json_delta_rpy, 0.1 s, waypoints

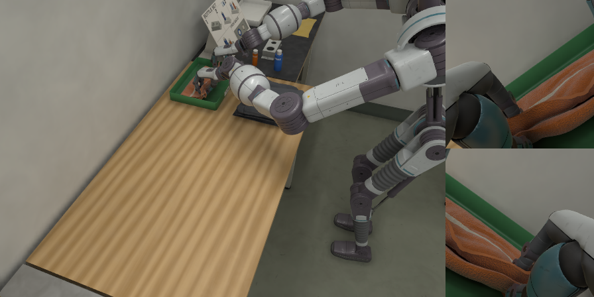R 890 -237 52, 25 1 -97, 97 4 25, 2, tips 24 41 154, 33 64 155, 6 63 155. L 899 -44 52, 25 -5 -97, -95 17 -25, 5, tips 22 -42 153, 29 -67 155, 6 -68 155. Base. Camera 359 1376 1136, 21 -68 -70, -96 -30 0

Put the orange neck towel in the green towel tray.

{"right": {"position": {"x": -4.6, "y": 0.7, "z": -2.0}, "rotation": {"roll": 0.1, "pitch": -0.3, "yaw": 0.1}, "grip": 0.00, "thumb": {"thumb_x": 0.3, "thumb_y": 24.7, "thumb_z": -8.7}, "index": {"index_x": -4.1, "index_y": -18.1, "index_z": -8.0}, "middle": {"middle_x": 0.3, "middle_y": -9.0, "middle_z": -4.9}}, "left": {"position": {"x": -3.3, "y": 0.0, "z": -1.5}, "rotation": {"roll": 0.0, "pitch": 0.1, "yaw": 0.0}, "grip": 0.00, "thumb": {"thumb_x": 2.1, "thumb_y": -26.0, "thumb_z": -9.0}, "index": {"index_x": -0.4, "index_y": 15.6, "index_z": -6.4}, "middle": {"middle_x": 0.7, "middle_y": 7.9, "middle_z": -3.8}}, "base": {"forward": 0.0, "left": -0.1, "turn_left": 0.0}}
